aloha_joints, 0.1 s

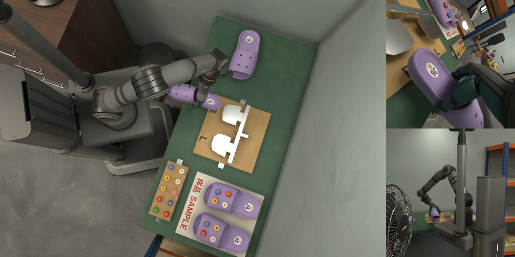R joints 13 35 29 103 -32 84 147, 388 3 101, -18 13 -98, -51 -86 -2, 60, tips 13 2 106, 18 74 106, 4 75 106. Torso joints 538. Base. Camera 299 -291 1236, 3 15 -99, 98 -21 0
[0.233, 0.616, 0.506, 1.792, -0.561, 1.472, 2.567, 0.74, 0.013, 0.002, 0.106, 0.018, 0.074, 0.106, 0.004, 0.075, 0.106, 0.538, 0.000, 0.000, 0.000]

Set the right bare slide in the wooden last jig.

[0.218, 0.688, 0.473, 1.814, -0.577, 1.398, 2.609, 0.56, 0.013, 0.028, 0.105, 0.017, 0.054, 0.104, 0.004, 0.066, 0.105, 0.538, 0.000, 0.000, 0.000]
